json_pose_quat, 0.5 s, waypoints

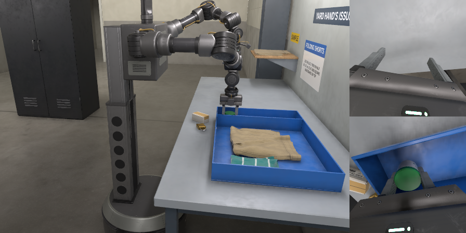R 505 -111 856, 0 0 -100, 100 -4 0, 52. L 541 309 1053, 4 8 -100, -44 -89 -9, 110. Base. Camera 399 -1531 1359, -12 93 -34, 99 13 0
{"right": {"position": [0.505, -0.111, 0.856], "rotation": [0.000, 0.721, 0.693, 0.000], "gripper": 0.052}, "left": {"position": [0.541, 0.309, 1.053], "rotation": [0.044, -0.972, 0.229, -0.010], "gripper": 0.110}, "base": [0.000, 0.000, 0.000]}

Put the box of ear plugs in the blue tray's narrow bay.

{"right": {"position": [0.506, -0.111, 0.870], "rotation": [-0.002, 0.721, 0.693, 0.000], "gripper": 0.068}, "base": [0.000, 0.000, -0.001]}
